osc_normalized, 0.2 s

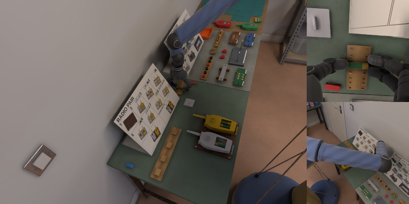R 719 -472 18, 0 0 -100, 98 -18 0, 41, tips 0 -33 159, 15 30 160, -15 32 160. Base. Camera 541 371 979, 26 -57 -78, -96 -24 -15

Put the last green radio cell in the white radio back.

[0.000, 0.000, 0.000, 0.000, 0.000, 0.000, 0.49, 0.000, 0.011, -0.011, 0.000, 0.003, -0.007, 0.000, 0.005, -0.005, 0.000, 0.000, 0.000]
